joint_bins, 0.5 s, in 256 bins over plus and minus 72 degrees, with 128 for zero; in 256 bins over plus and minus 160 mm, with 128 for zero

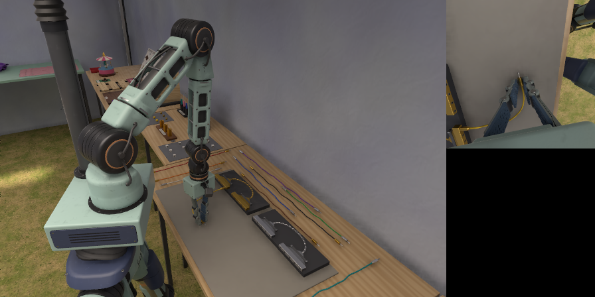R joints -42 48 3 137 22 -5 75, 239 209 26, -1 0 -100, -80 -60 0, 16. Torso joints 446. Base. Camera 254 -689 791, 7 88 -47, 100 -8 -1

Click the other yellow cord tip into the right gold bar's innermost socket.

128 128 128 128 128 127 128 0 128 128 128 128
